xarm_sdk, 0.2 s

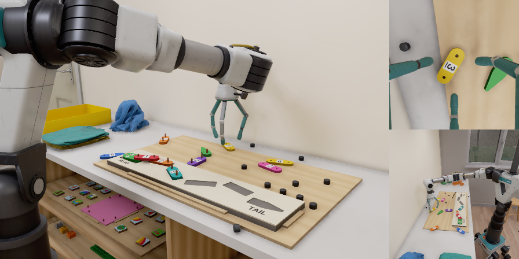R 641 -397 49, 0 1 -100, -38 93 1, 85, tips 0 -49 199, 42 25 199, -42 25 200. Base. Camera -555 -499 409, 95 18 -26, 18 -98 -2
arm.set_servo_cartesian([640.9, -397.0, 48.5, 179.3, 0.0, -157.7])
arm.set_gripper_position(414)
arm.move_thumb(0.0, -48.9, 199.2)
arm.move_index(42.3, 24.7, 199.2)
arm.move_middle(-42.3, 24.7, 199.6)
base.move(0.0, 0.0, 0.0)

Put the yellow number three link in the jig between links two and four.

arm.set_servo_cartesian([642.6, -398.1, 47.5, 179.8, 0.3, -157.8])
arm.set_gripper_position(415)
arm.move_thumb(0.0, -48.8, 199.2)
arm.move_index(42.3, 24.3, 199.2)
arm.move_middle(-41.9, 24.4, 199.6)
base.move(-0.1, 0.0, 0.0)
